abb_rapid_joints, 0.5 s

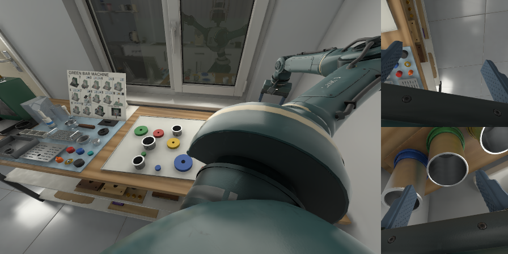R joints 59 129 -89 69 109 -64 30, 9 -800 178, -3 -23 -97, 100 0 -3, 83. L joints 121 13 -99 73 -60 97 -121, 480 31 352, 0 0 -100, 0 100 0, 110. Torso joints 320. Base. Head -60 40. Camera 72 -74 518, 38 -66 -64, -87 -50 0
T_ROB_R: MoveAbsJ [58.7,128.6,-89.3,69.1,108.9,-64.4,29.7], vmax, fine, tool0;
T_ROB_R: g_MoveTo 82.7;
T_ROB_L: MoveAbsJ [121.2,12.6,-99.2,72.6,-60.4,97.3,-120.5], vmax, fine, tool0;
T_ROB_L: g_MoveTo 110.0;
Set_torso [320.2];
Set_base [0.0,0.0,0.0];
Set_head [-59.9,40.1];

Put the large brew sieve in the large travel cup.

T_ROB_R: MoveAbsJ [53.6,126.9,-80.8,88.6,103.3,-63.4,35.7], vmax, fine, tool0;
T_ROB_L: MoveAbsJ [121.2,12.7,-99.2,72.7,-60.4,97.3,-120.5], vmax, fine, tool0;
Set_base [0.0,0.1,0.0];
